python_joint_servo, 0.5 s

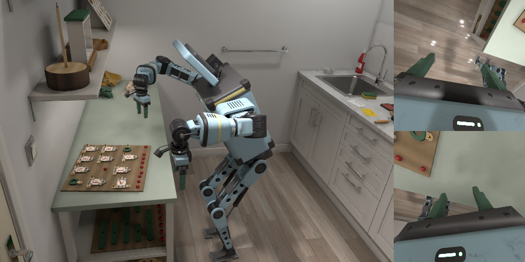R joints 139 36 -101 102 107 -88 39, 494 -158 157, 0 -1 -100, 43 -90 1, 61. L joints 17 114 12 85 113 -92 1, 428 579 214, 0 0 -100, 0 -100 0, 110. Torso joints 396. Base. Camera 649 1609 977, -24 -85 -47, -97 25 4
right.servo_j([2.426, 0.622, -1.764, 1.782, 1.869, -1.542, 0.678])
right.gripper.move(0.061)
left.servo_j([0.293, 1.990, 0.206, 1.489, 1.980, -1.603, 0.009])
left.gripper.move(0.110)
torso.move(0.396)
base.move(0.000, 0.000, 0.000)

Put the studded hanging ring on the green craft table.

right.servo_j([2.293, 0.490, -1.808, 1.664, 1.768, -1.440, 0.455])
left.servo_j([0.297, 1.990, 0.207, 1.489, 1.980, -1.605, 0.010])
torso.move(0.395)
